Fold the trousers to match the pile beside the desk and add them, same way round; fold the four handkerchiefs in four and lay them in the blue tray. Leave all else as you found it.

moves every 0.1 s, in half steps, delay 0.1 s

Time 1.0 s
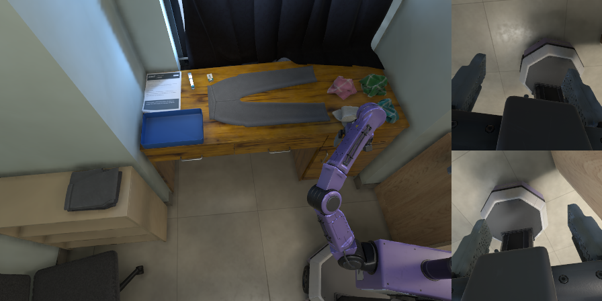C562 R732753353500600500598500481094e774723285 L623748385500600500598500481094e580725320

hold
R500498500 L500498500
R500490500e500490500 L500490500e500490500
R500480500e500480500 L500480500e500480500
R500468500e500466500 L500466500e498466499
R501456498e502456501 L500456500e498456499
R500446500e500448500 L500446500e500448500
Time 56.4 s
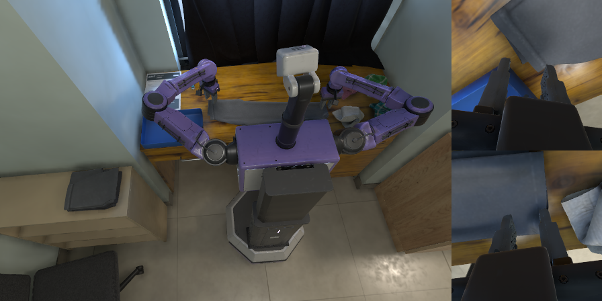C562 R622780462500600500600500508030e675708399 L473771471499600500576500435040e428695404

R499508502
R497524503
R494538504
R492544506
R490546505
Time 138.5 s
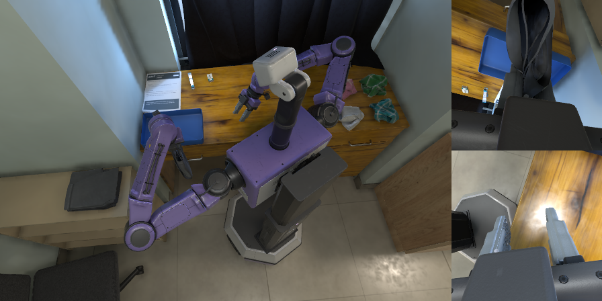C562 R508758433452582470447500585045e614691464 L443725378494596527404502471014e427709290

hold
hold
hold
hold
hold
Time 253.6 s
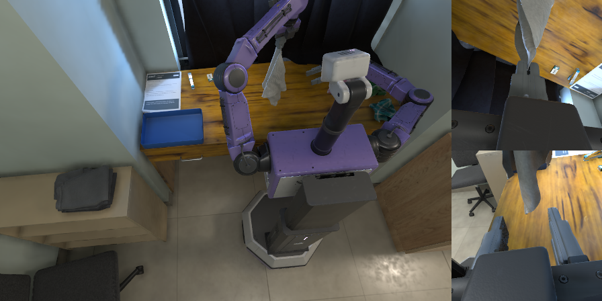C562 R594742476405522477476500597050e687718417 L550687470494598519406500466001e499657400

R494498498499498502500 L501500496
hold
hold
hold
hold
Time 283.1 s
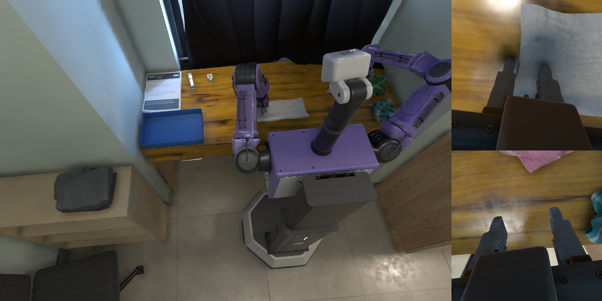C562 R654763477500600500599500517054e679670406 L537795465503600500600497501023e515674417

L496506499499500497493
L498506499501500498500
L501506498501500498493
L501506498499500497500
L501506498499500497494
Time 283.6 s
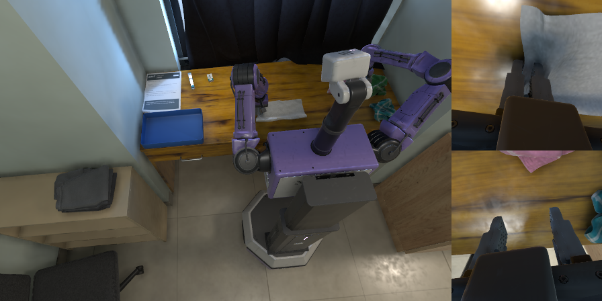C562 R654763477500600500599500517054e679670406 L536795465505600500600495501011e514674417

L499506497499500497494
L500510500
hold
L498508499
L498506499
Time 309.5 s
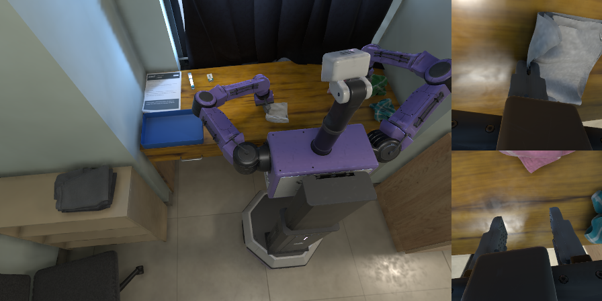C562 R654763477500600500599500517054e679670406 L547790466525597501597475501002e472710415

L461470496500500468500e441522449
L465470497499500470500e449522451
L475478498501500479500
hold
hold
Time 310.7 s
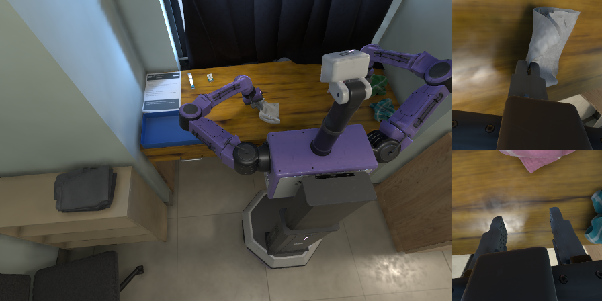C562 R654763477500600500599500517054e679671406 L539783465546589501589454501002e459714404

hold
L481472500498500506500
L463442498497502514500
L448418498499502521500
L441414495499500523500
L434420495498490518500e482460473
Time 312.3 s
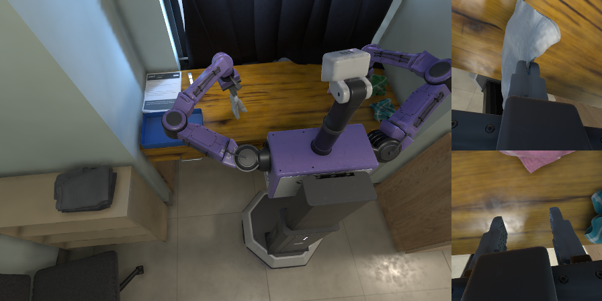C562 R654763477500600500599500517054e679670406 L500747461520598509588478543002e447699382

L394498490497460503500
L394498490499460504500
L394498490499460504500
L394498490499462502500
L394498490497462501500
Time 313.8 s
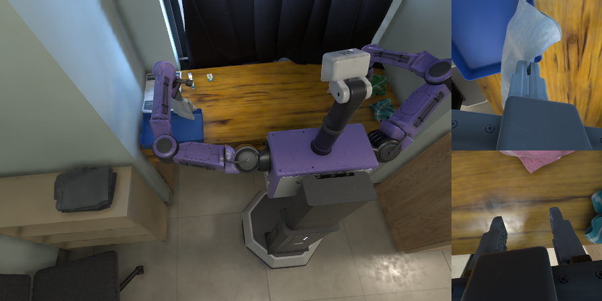C562 R654763477500600500599500517054e679670406 L435746454506598516528483594002e441707363

L403502487499466502500
L403504487499466502500
L401504486499464502500
L407504488499466502500e503498518
L435500491499476502500
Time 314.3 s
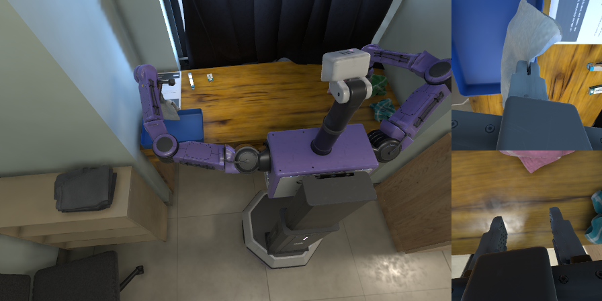C562 R654763477500600500599500517054e679670406 L414747451501599517503483599002e441706364

L466500495
L490498499
hold
hold
hold
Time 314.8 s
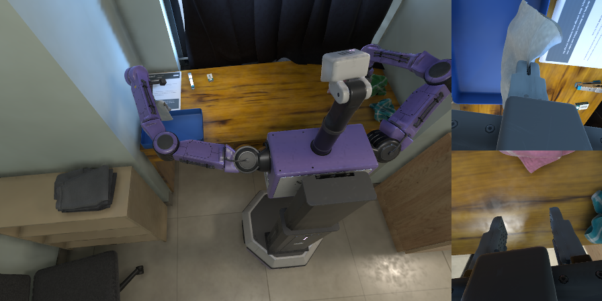C562 R654763477500600500599500517054e679670406 L405747450499599517493483598002e442706366

hold
hold
hold
hold
hold
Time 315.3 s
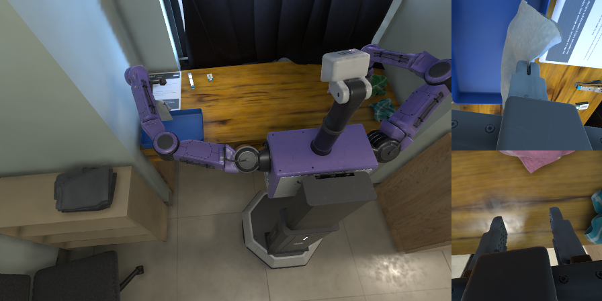C562 R654763477500600500599500517054e679670406 L405747450499599517493483598002e442706366

L494522500503498499500
L485542499504498499500
L480560497506498500500
L479562499510498501500
L485554501518500502500
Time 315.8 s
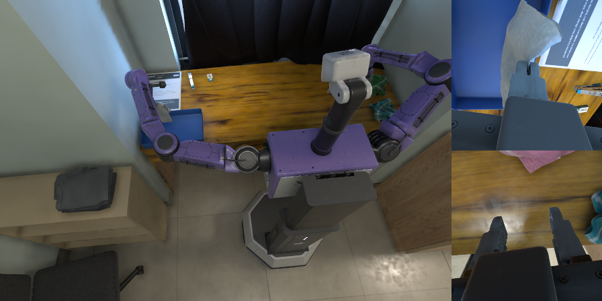C562 R654763477500600500599500517054e679670406 L403754450499598519492481598002e441708365

L491542508527500502500
L497536509533500502500
L499534508533500502500
L502536494525500502500
L503536478516500501500
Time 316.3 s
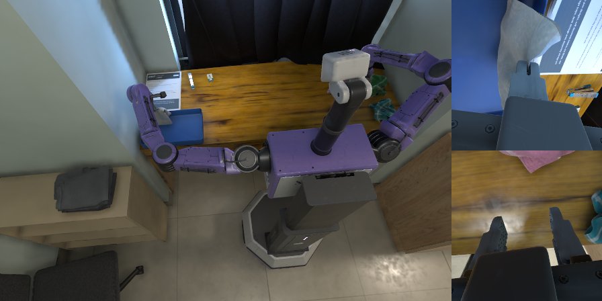C562 R654763477500600500599500517054e679670406 L401763452497593538493462592002e440714355

L503536465511500499500
L503536459
L502538461504500499500
L504540463e506514462
L504542468e507510466
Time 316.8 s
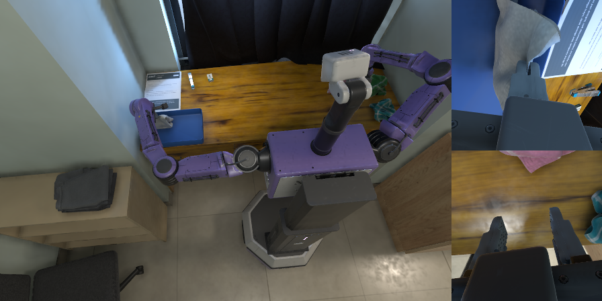C562 R654763477500600500599500517054e679670406 L402771444497590544493456589002e442719345

L502540467e506506470
L502540467
L502540467
L502540469498500499500
L503538472494500500500
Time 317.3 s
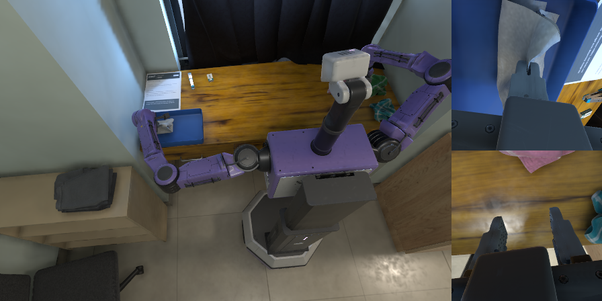C562 R654763477500600500599500517054e679670406 L403779438497590544493456589002e443720340

L503536472492498499500
L502536473492500499500
L503536472492500499500
L502536473
L502524482496500499500
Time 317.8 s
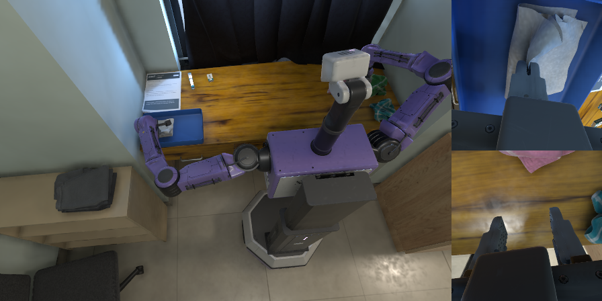C562 R654763477500600500599500517054e679670406 L403787432497592540493460591002e443721337

L501512490
L501504498498500499500
hold
L500500500
hold
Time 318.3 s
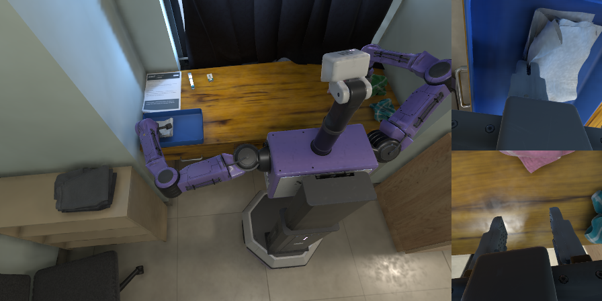C562 R654763477500600500599500517054e679670406 L403791430497593538493462592002e443721337

hold
L499502496494498500500
L499506491487498500519
L497506491483498501500
L498504493484500499500
L499500496485500499500
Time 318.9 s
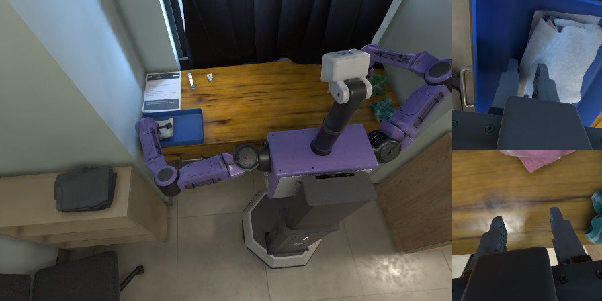C562 R654763477500600500599500517054e679670406 L403791429497595531492469595021e443720339

L501498498488500498500
L500496494484500499500
L502496488477500499500
L503498484473500498500
L503498480471500499504
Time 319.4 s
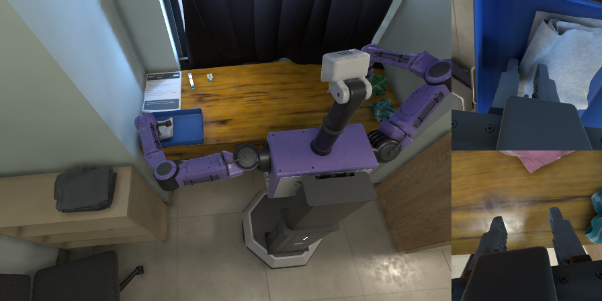C562 R654763477500600500599500517054e679670406 L403791427498598519492481598021e441718345

L501478484475500498500
L504448493480500497500
L504424501485500499500
L506412506487500500540
L516418514491500501540
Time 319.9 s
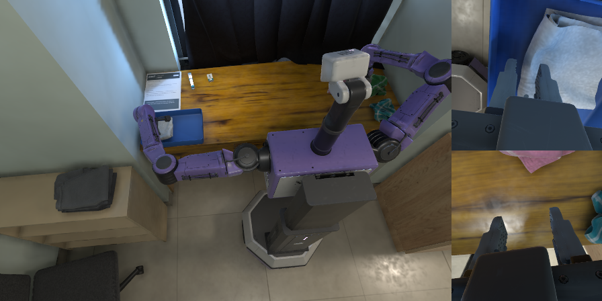C562 R654763477500600500599500517054e679670406 L404782425500600503491497600040e441716349

L528428524495500503514
L540440532497500503500
L543444535498500506500
L546446539498500506500
L546446539498500506500
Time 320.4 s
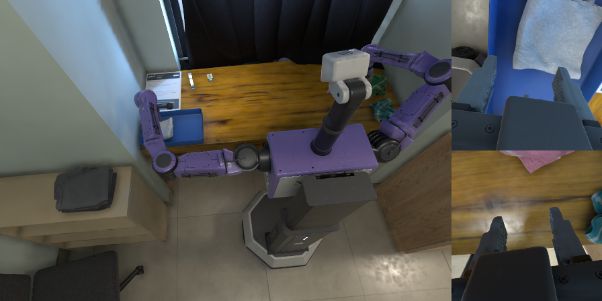C562 R654763477500600500599500517054e679670406 L409769430498600500491500600069e441715351

L546446539500500506500
L545446536500500506500
L535458527
hold
hold
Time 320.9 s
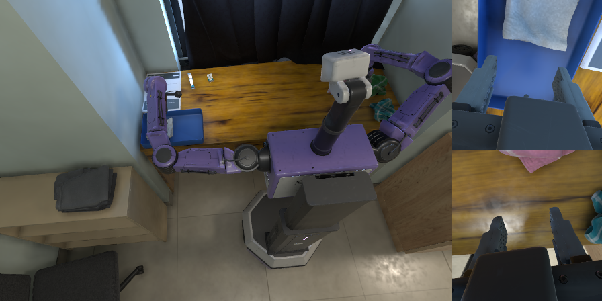C562 R654763477500600500599500517054e679670406 L419758438493600500491500600069e440712356

hold
hold
L500500500
L496504499500500500470
L481522487501500498500
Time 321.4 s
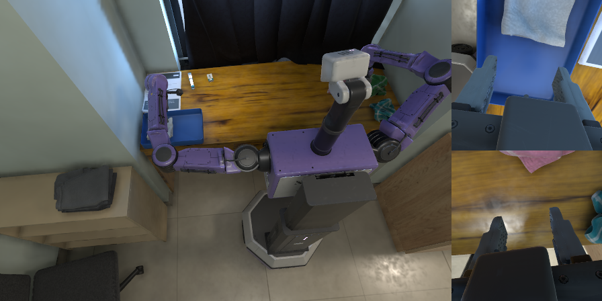C562 R654763477500600500599500517054e679670406 L420757438493600500491500600069e440712357

L466540476499502496500
L454552466500502494500
L451554465500500494500
L451554465500500494500
L453554465
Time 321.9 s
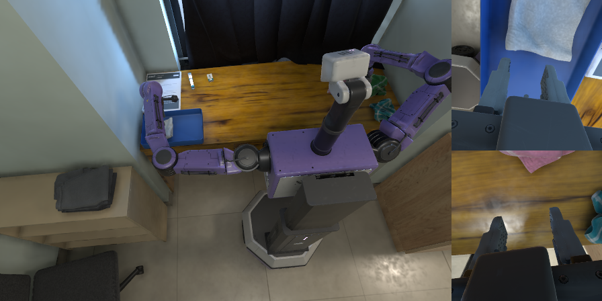C562 R654763477500600500599500517054e679670406 L413764434496600499492500600039e440713354

L453554465501500496500
L456554468501500496500
L470558477
L485562489
L497564497
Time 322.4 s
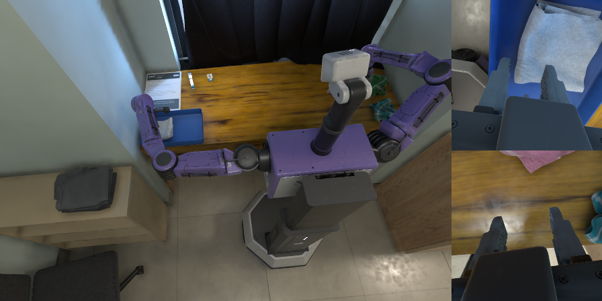C562 R654763477500600500599500517054e679670406 L404776427500600500492500600039e441715352

L500562500
L502564501
L500558500
L500538500
hold
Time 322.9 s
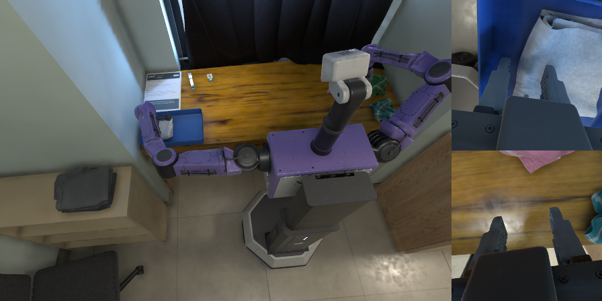C562 R654763477500600500599500517054e679670406 L403791426500600499492501600039e440715354

hold
L501500498500500500460
hold
hold
hold
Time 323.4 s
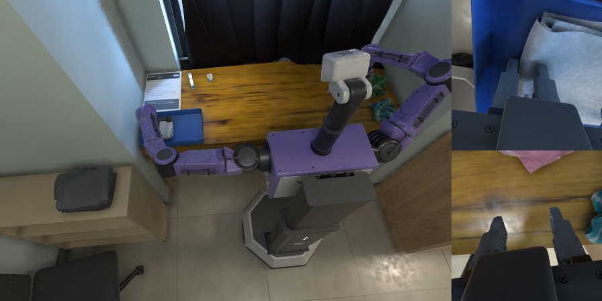C562 R654763477500600500599500517054e679670406 L403792426500600500492500600002e440715354

hold
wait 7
L499484508506500500500
L499466515513500500500
L499450521517500499500
L499444523519500500500
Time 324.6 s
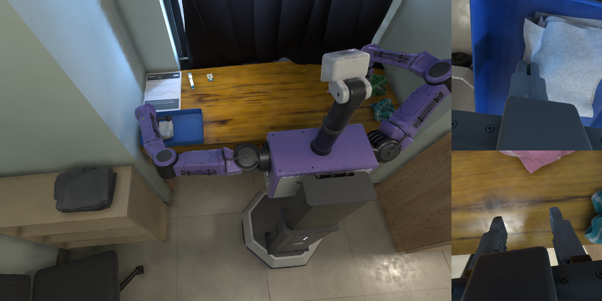C562 R654763477500600500599500517054e679670406 L403789428500600504492496600002e441715353

L499440534519500500500
L496434543518500502500
L498430552516500501500
L496428558516500501500
L496432562515500501500
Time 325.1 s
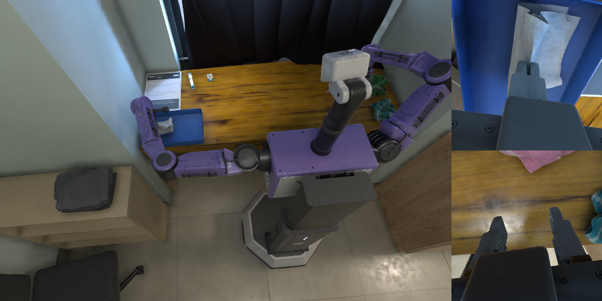C562 R654763477500600500599500517054e679670406 L402774437499598518492482598002e441715352

L494438568
L496442570508500501500
L496448568
L496462549
L498480525504500501500
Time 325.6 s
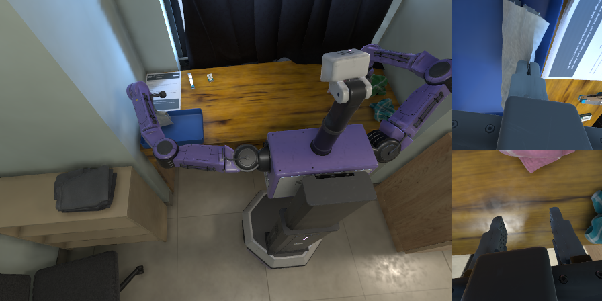C562 R654763477500600500599500517054e679670406 L401762451499597523492477597002e441710364

hold
L500498500502500501500
hold
hold
hold
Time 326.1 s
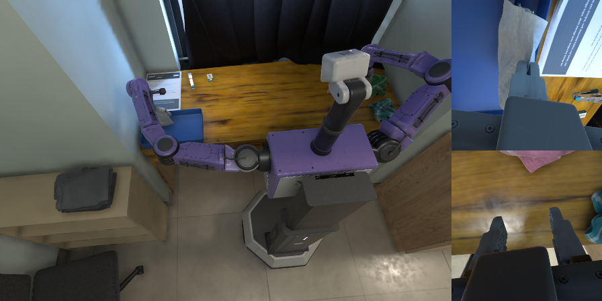C562 R654763477500600500599500517054e679670406 L401761452499597524493476597002e441709364

hold
hold
hold
hold
hold
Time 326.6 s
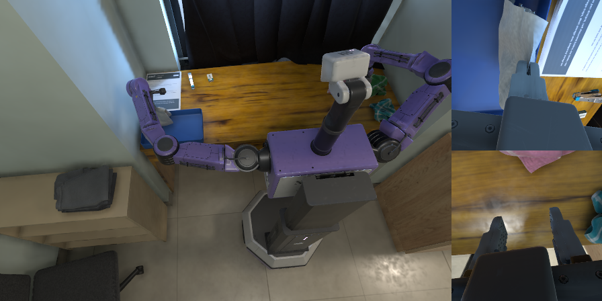C562 R654763477500600500599500517054e679670406 L401761452499597524493476597002e441709364

hold
L498488518508500501500
L496478537514500503500
L496482543518500502500
L499494535520500503500
L498506527520500503500
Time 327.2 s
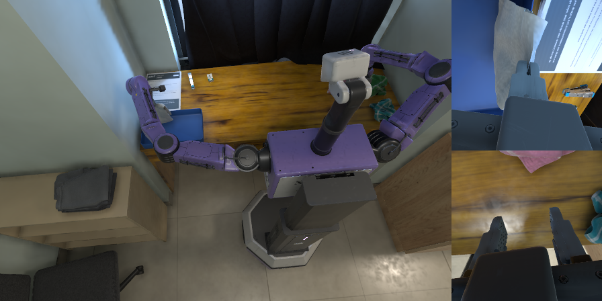C562 R654763477500600500599500517054e679670406 L401759457498595531493469595002e441709366

L497510520518500502500
L500514513515500501500
L501520503510500501500
L502522494508500501500
L502524488506500500500
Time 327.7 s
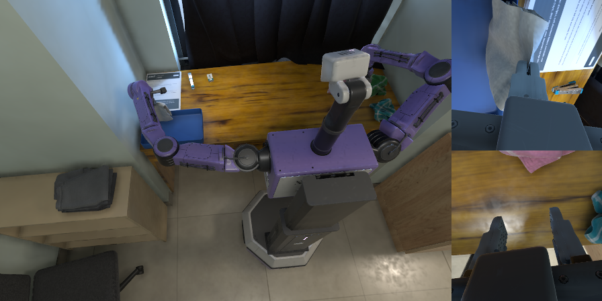C562 R654763477500600500599500517054e679670406 L401762460496591542493458590002e441711362

L501528473506500500500
L503532459506500500500
L505536447506500500500
L504536442506500500500
L503538446
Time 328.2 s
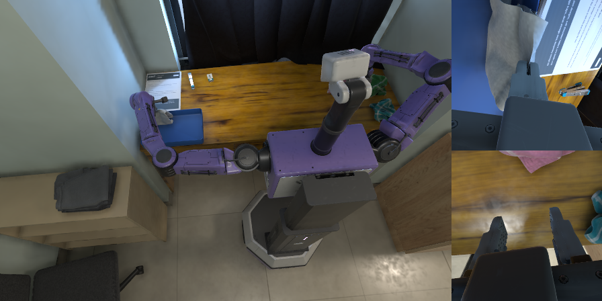C562 R654763477500600500599500517054e679670406 L401768453496589546493454589002e440714354

L504538451
L504538455
L504538457
L504538457
L502540454498500499500
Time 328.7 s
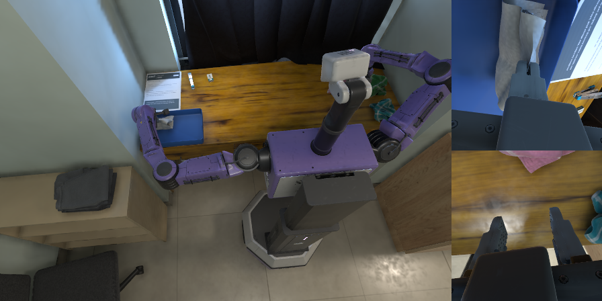C562 R654763477500600500599500517054e679670406 L402776443496588547493453588002e442718343

L503540453496500499500
L503542453492500499500e507502473
L503542453490500499500e504498480
L502542454488500498500
L504534463485500499500
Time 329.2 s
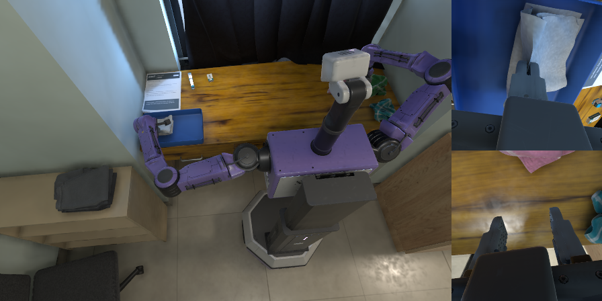C562 R654763477500600500599500517054e679670406 L403786432497591542493458590002e443720336

L503528472484500499500
L503520480484500499500
L502518482484500499500
hold
L500506494494500500500
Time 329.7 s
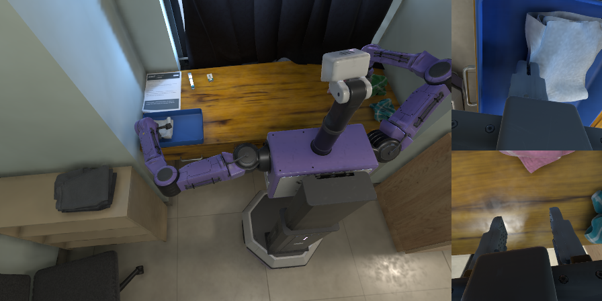C562 R654763477500600500599500517054e679670406 L403791427498595532493468594002e443719337

hold
hold
hold
L500504506496500501500
L498508512492498499520
L500506513490498499500
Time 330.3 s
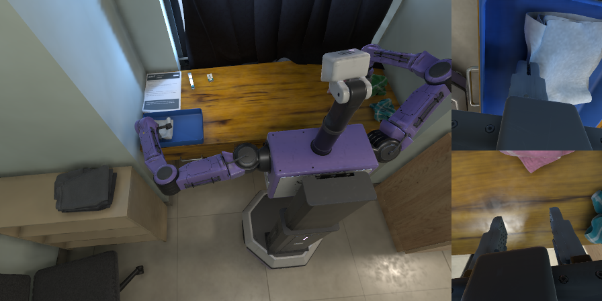C562 R654763477500600500599500517054e679670406 L403792428498596529493471595017e442718340

L500502506490500499500
L501498503490500499500
L501496498487500500500
L501496492484500499500
L501496485479500499500
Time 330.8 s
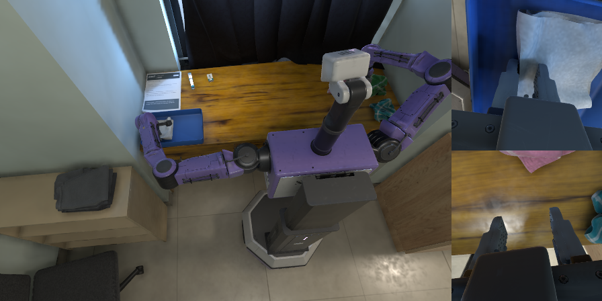C562 R654763477500600500599500517054e679670406 L403792429498598522492478597022e441717344

L501498479477500499500
L503492480477500499504
L503468486482500498500
L506438496485500499500
L506418502488500498500
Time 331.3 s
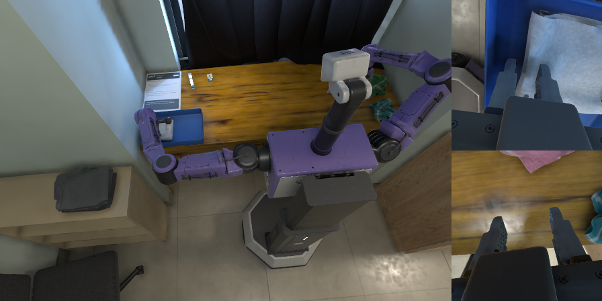C562 R654763477500600500599500517054e679670406 L404787425500600506492494599026e441716348

L508412507487500500540
L519420519491500501540
L530432529494500504528
L541442537
L544444540498500506500
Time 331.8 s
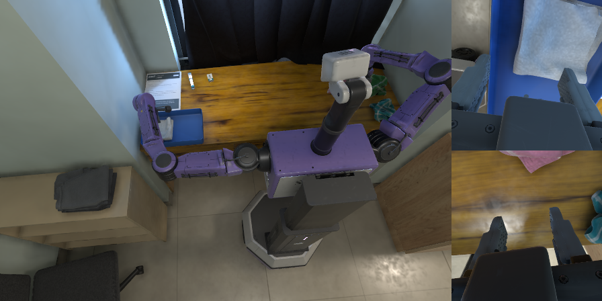C562 R654763477500600500599500517054e679670406 L408771429498600500492500600084e441714351

L546446540498500506500
L547446541500500506500
L546446540500500506500
L544448540
L531464527
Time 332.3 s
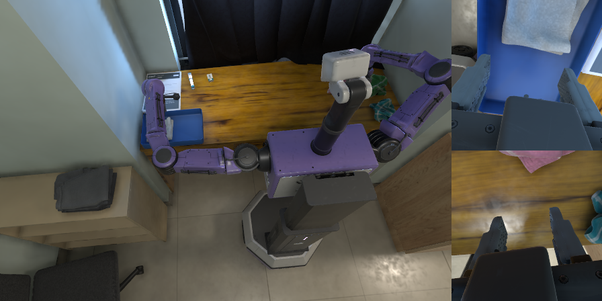C562 R654763477500600500599500517054e679670406 L418759438494600500492500600084e440712357

hold
hold
L500498500500500500500
hold
hold
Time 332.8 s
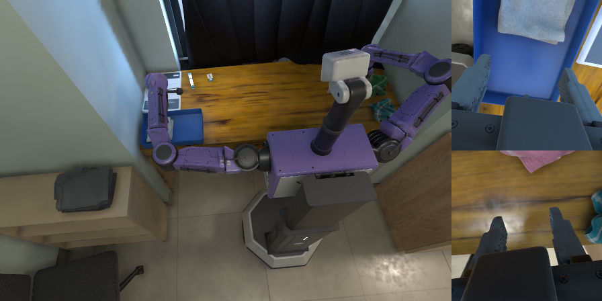C562 R654763477500600500599500517054e679670406 L420757440493600500492500600084e440711358

L490534511501500498460
L479568525499500496500
L472596533500500494500
L468602538500502494500
L469602536502502494500
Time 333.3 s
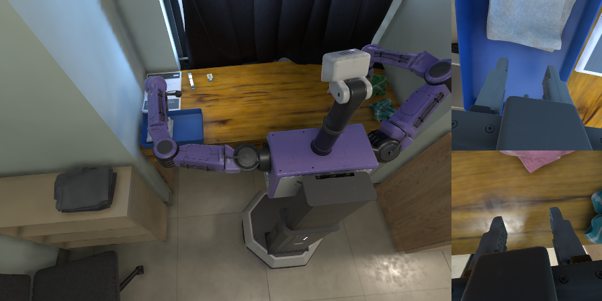C562 R654763477500600500599500517054e679670406 L416770445497600499492501600044e441711364

L472598535502502494500
L482586523
L492572512
L501560504
L504550501
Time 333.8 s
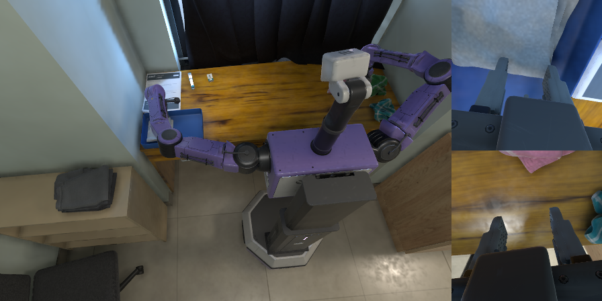C562 R654763477500600500599500517054e679670406 L412786449500600499493501600044e443712373

L503534499
L502518501
hold
hold
hold
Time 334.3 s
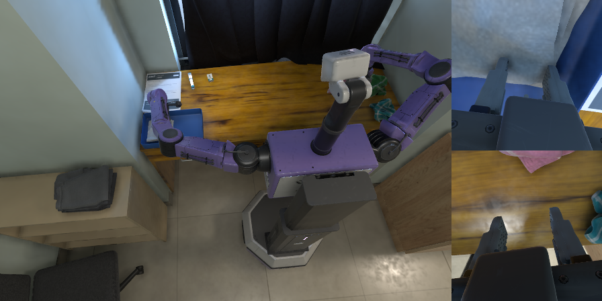C562 R654763477500600500599500517054e679670406 L413792449499600500493500600044e443713374

hold
hold
hold
L500498500
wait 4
L500502500
L500504500
L500506500
L500508500
L500508500
